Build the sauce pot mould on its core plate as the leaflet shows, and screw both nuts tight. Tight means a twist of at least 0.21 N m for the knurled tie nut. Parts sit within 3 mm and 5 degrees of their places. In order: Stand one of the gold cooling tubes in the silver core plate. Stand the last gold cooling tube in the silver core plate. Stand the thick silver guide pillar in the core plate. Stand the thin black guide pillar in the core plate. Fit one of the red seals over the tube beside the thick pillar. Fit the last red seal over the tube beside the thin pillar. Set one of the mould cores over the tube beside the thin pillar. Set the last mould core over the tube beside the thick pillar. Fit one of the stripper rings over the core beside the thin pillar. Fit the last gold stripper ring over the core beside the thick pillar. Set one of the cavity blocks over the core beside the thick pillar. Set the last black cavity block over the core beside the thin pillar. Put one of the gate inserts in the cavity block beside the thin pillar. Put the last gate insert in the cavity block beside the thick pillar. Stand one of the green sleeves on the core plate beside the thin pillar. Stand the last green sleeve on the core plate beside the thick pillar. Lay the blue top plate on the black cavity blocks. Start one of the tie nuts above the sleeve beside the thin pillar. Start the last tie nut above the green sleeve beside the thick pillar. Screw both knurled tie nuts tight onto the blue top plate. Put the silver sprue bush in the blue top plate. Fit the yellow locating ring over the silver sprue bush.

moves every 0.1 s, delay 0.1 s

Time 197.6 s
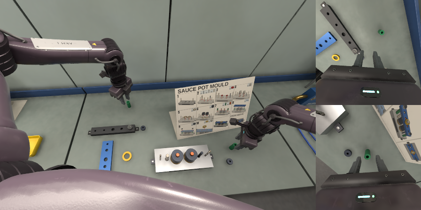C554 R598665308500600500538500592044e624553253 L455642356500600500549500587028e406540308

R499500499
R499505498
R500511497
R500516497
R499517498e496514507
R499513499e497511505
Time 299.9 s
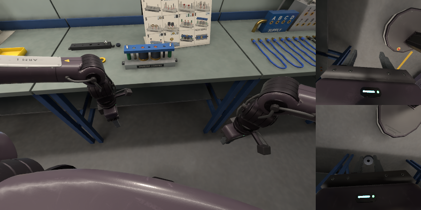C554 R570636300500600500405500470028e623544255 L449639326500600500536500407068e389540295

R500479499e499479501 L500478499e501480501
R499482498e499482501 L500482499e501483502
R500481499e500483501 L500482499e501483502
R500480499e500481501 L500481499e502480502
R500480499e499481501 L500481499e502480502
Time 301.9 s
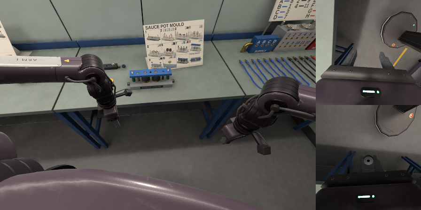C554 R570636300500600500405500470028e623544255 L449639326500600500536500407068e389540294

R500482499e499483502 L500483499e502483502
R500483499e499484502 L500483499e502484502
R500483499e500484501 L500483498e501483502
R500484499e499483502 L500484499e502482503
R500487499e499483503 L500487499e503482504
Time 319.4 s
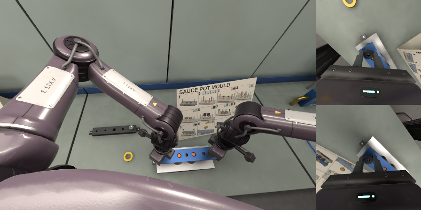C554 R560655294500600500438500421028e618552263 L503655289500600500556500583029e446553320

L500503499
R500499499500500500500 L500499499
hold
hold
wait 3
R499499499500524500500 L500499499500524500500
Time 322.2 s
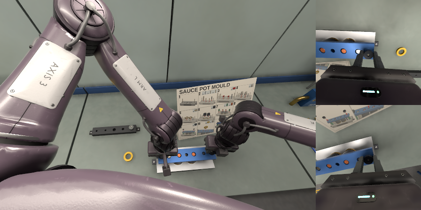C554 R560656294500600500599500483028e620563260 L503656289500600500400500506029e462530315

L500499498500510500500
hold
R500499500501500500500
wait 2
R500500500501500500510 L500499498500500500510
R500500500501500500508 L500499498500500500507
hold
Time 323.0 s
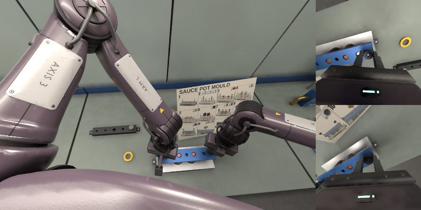C554 R560656294500600500593500464028e620564259 L503656289500600501403500525029e465528314

hold
R499499499500499500500
L498500499
R498499499500496500500e499496503 L497500500500496500500
R498500499500477500500e499495503 L498500500500478500500
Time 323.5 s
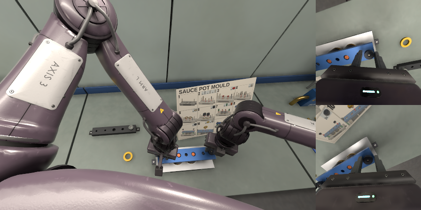C554 R560656294500600500594500465036e619564259 L503656289500600500403500524036e464528314

R498500499501456500500 L498500499500459500500
R499499499501447500500 L498500499500450500500
R499499499500446499500e500494504 L499499499500449499500
R499499499500445499500 L500499499500449499500
R498499499500445499500 L499500499500450500500
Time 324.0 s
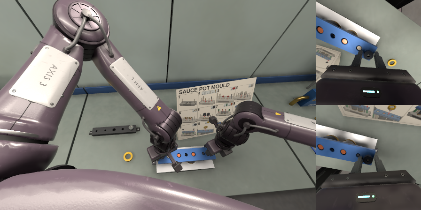C554 R559656294500600500587500550036e619561260 L503656289500600500416500445036e458534317

R499499499500446500500e499492504 L499500500500450500500
R499499498500446500500 L499500499500449500500
R499499499501446500500 L498500499500449500500
R499499499501446500500 L498499499500450500500e492512502
R499499499501446499500 L499499499500450500500
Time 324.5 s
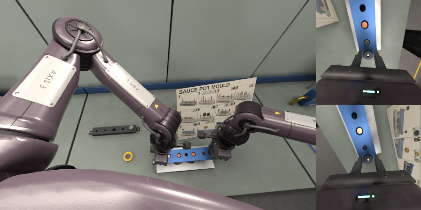C554 R560656294499600500500500600036e619558261 L503656289500600500499500400036e451543320

R499500499500445499500e498493506 L499500499500449500500
R499500500500445499500 L499500499500449500500
R498499500500446500500 L499500499500450500500
R499499499500446500500e499491504 L499499499500450500500
R500499499501446500500 L499499499500449500500
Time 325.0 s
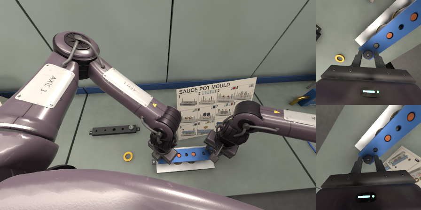C554 R559656294499600500413500550036e618555263 L503656289501600500582499443036e447550320

R499499499501446500500 L499500499500449501500e495509501
R499499499500446499500 L499500499500449501500
R499499499500446499500 L500499500500449500500
R499499499500446500500 L499500499500450500500
R499499499500445500500e497491504 L498500499500450500500e499503499
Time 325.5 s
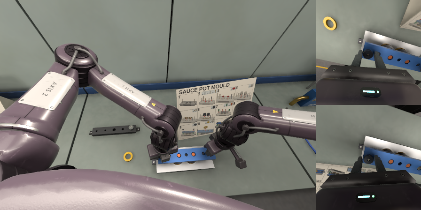C554 R560656294500600500409500459036e617551265 L503656289500600500596500528036e443558320

R499500499500445500500 L499500499500449500500e502496500
R499499499501446500500e500500500 L499499499500449500500
R499499499501446500500 L499499499500450500500e498501500
R499499499500446499500 L499499499500450500500e502499499
R499499500500446499500 L499500499500450500500
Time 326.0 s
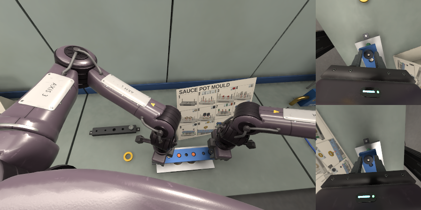C554 R560656294500600501502501400036e617548266 L503656289500600500521500598036e443559320

R499500500500446500500 L499500499500449500500e501499500
R499499499500449500500 L499500499500452500500e503493501
R499499498500469500500 L499499499500471500500
R499499499500490500500 L499499499
L499499499500499500500
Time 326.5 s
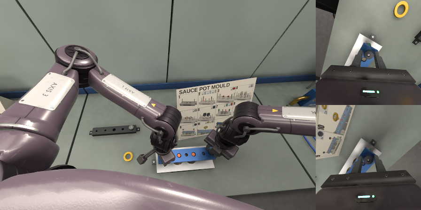C554 R560656294499600500573501431036e615544268 L503656289500600500448500586036e443558320

hold
hold
hold
R498500499
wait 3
R499499499500500500482 L499500499500500500482
hold
hold
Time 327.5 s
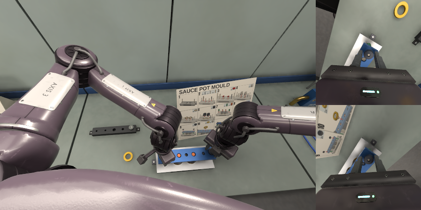C554 R559656294499600500573501431036e615544268 L503656289500600500448500586036e443558320

hold
hold
hold
R498499500501512500500 L500499498500512500500
R498499500500534500500 L500500499500532500500
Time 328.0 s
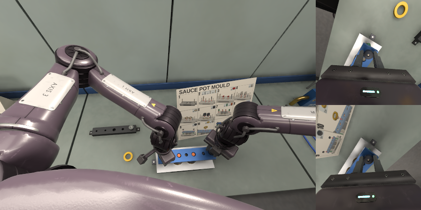C554 R559656294500600500573500431029e615544268 L503656289500600500448500586029e443558320

R498499500500549500500 L500500499500546500500
R498499500500554500500 L500500499500551500500e505487502
R498499500500555500500 L500500499500551500500
R498499500501555500500 L500500499500551500500
R498499500501554501500e502507497 L500500499500551499500e506487501
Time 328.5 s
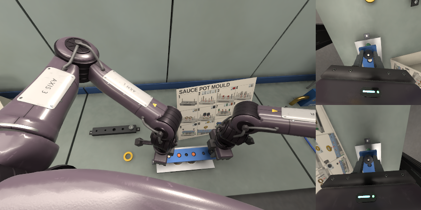C554 R559656294500600500495500400029e616549266 L503656289500600500527500596029e446553321

R498499500500555501500 L500500499500551499500
R498499500500555501500 L500500499500551500500e508486499
R498499500500555500500 L500500499500551500500
R498499500500554500500e501506499 L500500499500550500500e509486498
R498499500501554500500 L499500499500550500500
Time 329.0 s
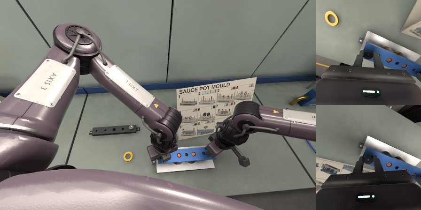C554 R559656294500600500411500454029e618553264 L503656289500600500595500531029e450546320

R498499500501555500500 L499500499500550500500e510485497
R498499500500555501500 L500500499500551500500
R499499500500554501500 L500500499500551500500
R499499500500554500500e500505499 L500500499500550500500e510485496
R499499500500554500500 L500500499500550500500
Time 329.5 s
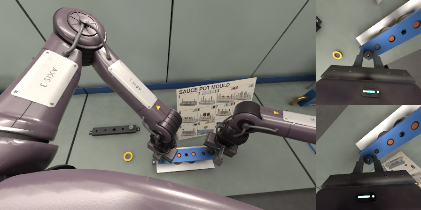C554 R559656294500600500416500554029e619557262 L503656289500600500579500438029e456538319

R498499500500554500500 L499500499500551500500
R498499500500554500500 L499500499500550500500e504495498
R498499500500554500500 L500500499500550500500e502498499
R499499500500554500500e500503498 L500500499500551500500e498502501
R499499500501554501500 L500500499500551500500
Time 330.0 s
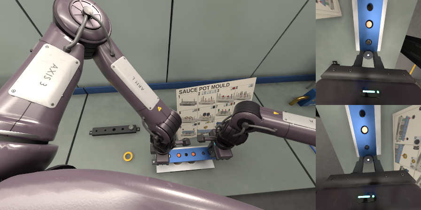C554 R559656294500600500504500600029e619560261 L503656289500600500494500400029e460532317

R499499500501554500500 L500500499500550500500e499501501
R499499500500554500500 L500500499500550500500
R499499500500554500500 L499500499500550500500e500500500
R499499499500554500500e500497502 L500500499500550500500
R499499499500554500500e499494503 L500500499500551500500e506493497
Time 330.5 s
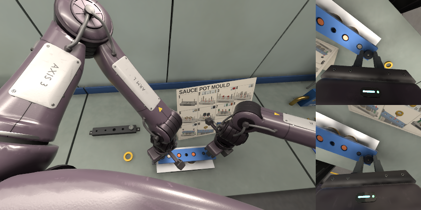C554 R559656294500600500588500547028e619564260 L503656289500600500414500450029e460532317

R499499499500554500500 L500500499500551500500
R499499499500541501500 L499500499500539500500
R498499499501519500500 L499500499500518500500
R498499499500505500500
hold
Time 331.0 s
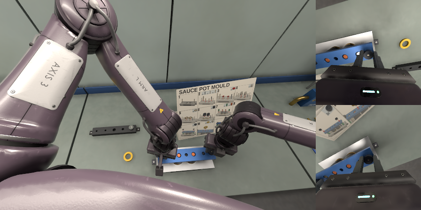C554 R559656294500600501595500470028e619564260 L503657289500600500402500522029e464528314

hold
R498499499500499500510 L500500499500500500510
R498499499500499500508 L500500499500500500508
hold
R499500499500500500500
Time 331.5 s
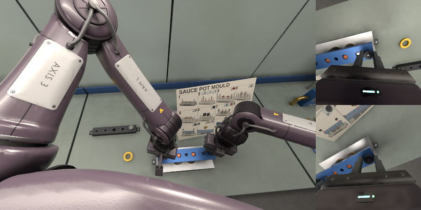C554 R559656294500600500595500470039e619564260 L503657289500600500402500522032e464528314

R500500499
L498499499
R499499499500488500500 L498499499500488500500
R498499499500465500500e499494504 L498500499500467500500
R498499499500450500500 L498500499500453499500
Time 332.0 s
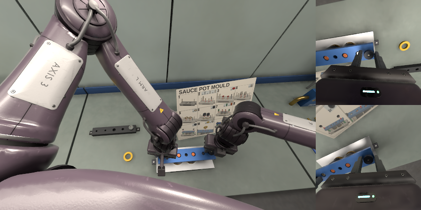C554 R559656294500600500599500485036e619564260 L503656289500600500400500507037e463529315

R499499500500446500500 L499499500500450499500
R499499499500446499500e498494505 L499500499500450500500
R499499499501446499500 L499500499500449500500
R499499499501446500500 L500499499500449500500e491511504
R499499499500446500500 L499499499500449500500
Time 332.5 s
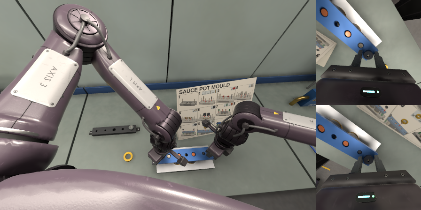C554 R559656294500600501563500577036e619560261 L503656289500600500438500422037e456537318

R499500499500445499500e499493505 L499500499500450500500
R499500499500445500500 L498500499500450500500
R499499499500446500500 L499500500500449500500
R499499499500446499500e499492505 L499500499500449500500
R499499499501446499500 L499499499500450500500
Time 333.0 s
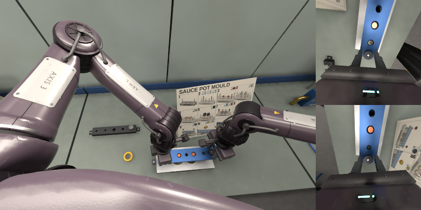C554 R559656294500600500464500593036e619557262 L503656289500600500531499405037e450545320

R499499500501446500500 L499499499500450500500
R499499499500446500500e497492504 L499500499500449500500e494512502
R499499499500445500500 L499500499500449501500
R499499499500445499500 L499500499500450500500
R499500499500446499500 L499500499500450500500
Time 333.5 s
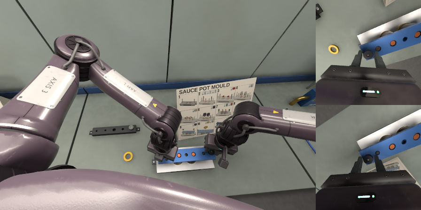C554 R559656294500600500401500515036e618552264 L503656289500600499596500472037e446552321

R498500499500446500500e496491506 L499499499500449500500
R499499500500446500500 L499499499500449500500
R499499499500446500500 L499500499500450501500
R499499499500446500500e499499501 L499500499500450501500e503499500
R500499499500446500500 L499499499500449500500e501494501
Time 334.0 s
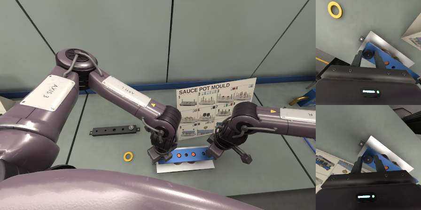C554 R559657294500600500438500422036e616549267 L503657289500600499577500564037e442561320

R500499499500446500500 L499499499500449500500
R499499499501445500500e501503499 L499500499500449500500e500499500
R498499499500445500500 L499500499500450500500
R499500499500446500500 L499499499500450500500e499503499
R499499500500446500500 L499500499500449500500e502497500
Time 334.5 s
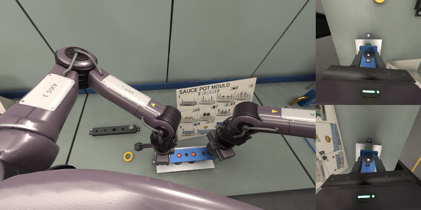C554 R559656294500600500537500407036e616548267 L503656289500600500489500599037e443559320

R499499499500458500500 L499500499500461500500
R499499499500481500500 L499499499500482500500
hold
hold
hold
R499500499501500500482 L499500499500500500482
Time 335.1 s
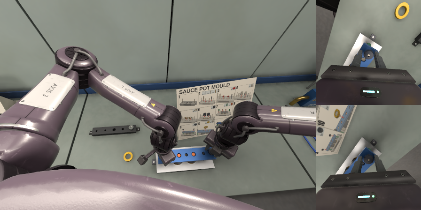C554 R559656294499600500576500435036e615545268 L503656289500600500446500584037e443559320

hold
hold
R499499499 L499499499
hold
hold
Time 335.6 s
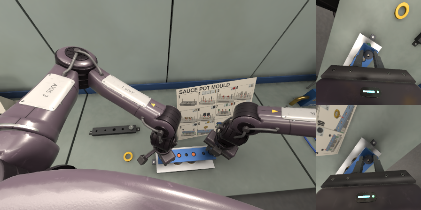C554 R559656294500600500576501435029e615545267 L503656289500600500446500584029e443559320

R498499500500512500500 L499499498500512500500e501495501
R499499500500535500500 L499499498500533500500
R499499500500550500500 L499499498500547500500e506487501
R499499500500554500500 L499499499500550500500
R499499500500555500500 L499499499500551500500
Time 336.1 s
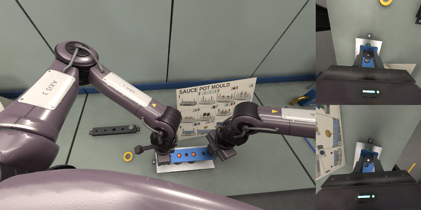C554 R559656294500600500530500405029e616548266 L503656289500600500496500600029e444556320

R498499500500555500500 L499499499500551500500e507486500
R498499500500554500500 L499499499500550500500
R498499500500554500500 L499499499500550500500e509485499
R498499500500555501500 L499499499500551500500
R499499500501555501500e502505496 L499499499500551500500
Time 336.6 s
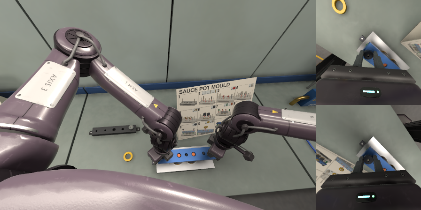C554 R559656294500600500432500427029e617553265 L503656289500600500581500559029e449548320

R499499500501554500500 L499499499500550500500
R499499500500554500500 L499499499500550500500e508486498
R499499500500555500500 L499499499500551500500
R499499500500555500500 L499499499500551500500e511484496
R499499500500554500500 L499499499500551500500
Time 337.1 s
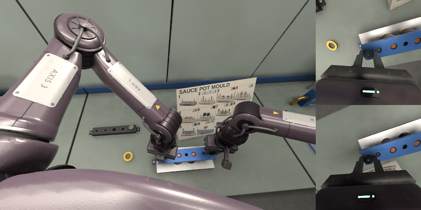C554 R559656294500600500403500523029e619557263 L503657289500600500594500466029e454541319

R499499500500554500500 L499499499500550500500
R499499500501555500500e500504499 L499499499500550500500e511485495
R499499500501555500500 L500499499500551500500e509489496
R499499500500554500500 L500499499500551500500e502496499
R499499500500554500500 L500499499500550500500e499499500
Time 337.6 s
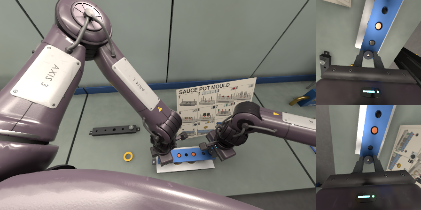C554 R559657294500600500472500596029e619560261 L503657289500600500524500403029e460534317

R499499500500555500500 L500499499500550500500e500500500
R499499500500554500500 L500499499499551500500e500499500
R499499500500554500500 L500499499499551499500e498500500
R499499500500555500500e500500501 L500499499500550499500e498500500
R499499500500555500500e500496502 L500499499500550500500e500501500
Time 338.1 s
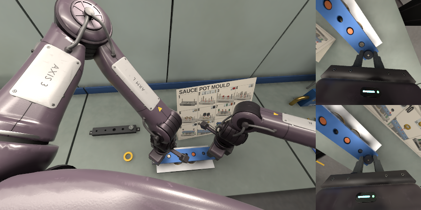C554 R559656294500600500570500572029e619563260 L503657289500600500433500426029e460533317

R499499500501554500500 L499499498500551500500
R499499500501554500500 L499499498500551500500
R499499500501555501500e500504498 L499499498500551500500
R499499500500542501500 L499499498500539500500
R499499500500519500500 L499499498500518500500
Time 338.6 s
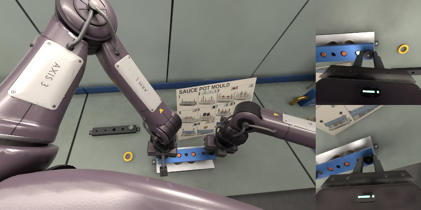C554 R559656294500600500597500478029e619564260 L503657289500600500401500513029e464529315

hold
hold
R499499500501500500510 L499499498500499500510
R499499500501500500507 L499499498500499500507
hold
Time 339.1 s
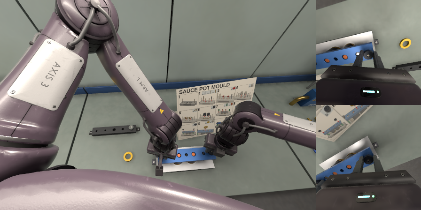C554 R559656294500600500595500468029e619564259 L503657289500600500402500521029e465528314

hold
hold
hold
R498499498500496500500 L499500500500496500500
R498499498500476500500 L499500500500478500500
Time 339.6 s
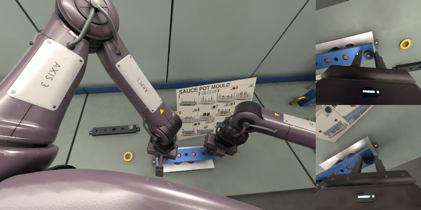C554 R559656294500600501595501469036e619564259 L503657289500600500402500520036e465528314

R499499499500456499500 L499499500500459500500
R499499500500448499500e498492506 L498500499500451500500
R498500500500446500500 L499500499500450500500
R499500499500445500500 L499500500500449500500
R500499498500446499500 L499499499500449500500
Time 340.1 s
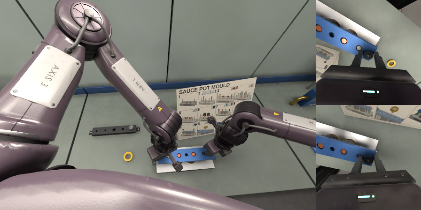C554 R559656294499600500585500553036e619562260 L503657289500600499418500443036e459534317

R499499499500446499500 L499499498500450500500e490513504
R499499499500446500500 L499500499501450500500
R499499499500445500500e499492504 L499500500501449500500
R499499499501445500500 L499500499500449500500
R498499499501446500500 L499499499500449500500
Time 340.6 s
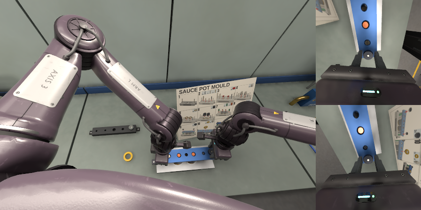C554 R559656294500600500496500600036e619559262 L503656289500600500502500400036e453542320

R498499499500446499500e497494506 L499499499500450500500
R499499499500446499500 L499500499500450500500e493512501
R499499500500446500500 L498500499501449500500
R499499499500446500500e498492504 L499499499501449500500
R499499499501446500500 L499499499500450500500
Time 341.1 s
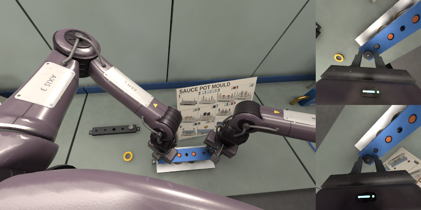C554 R559655294500600500411500546036e618555263 L503656289500600500584500446036e448549320

R499500499501445499500 L499500499500450500500
R499500499500445499500e498492507 L499500499500449500500
R499499499500446500500 L499500500500449500500
R499499500500446500500 L499500499500450500500
R499499499500446499500 L499500499500450500500e495510499
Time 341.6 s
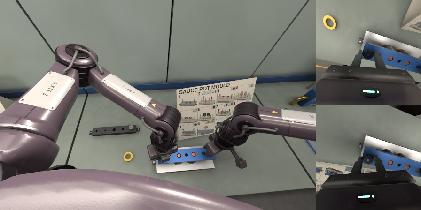C554 R559656294500600500416500446036e617551265 L503657289500600500592500540036e444558320

R499499499500446500500e496490506 L499499499500449500500e501498500
R499499499500446500500 L499499499500449500500e502496500
R500499499500446500500e500501501 L499499499500450500500e498502500
R499500499500446500500 L499500499500449500500e500500500
R499500499500446500500 L499500499500449500500e500500500
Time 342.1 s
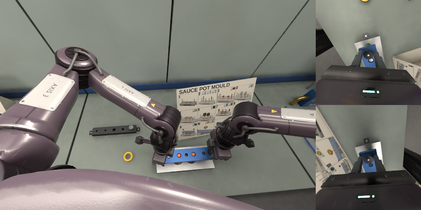C554 R559656294500600500505500400036e616548267 L503657289500600500517500598036e443559320

R499499500501445499500 L499499499500450500500e498502500
R499499499500449499500 L499500499499453500500e501497500
R499499499500469500500 L499500499499471500500
R499499499500490500500 L499499499500491500500
hold
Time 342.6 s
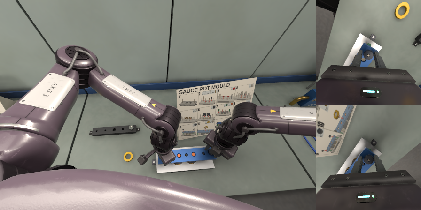C554 R559657294500600500576500435036e615545268 L503657289500600499446501584036e443559320

R499499499
R499499499500500500482 L499500499500500500482
hold
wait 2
L499499499
hold
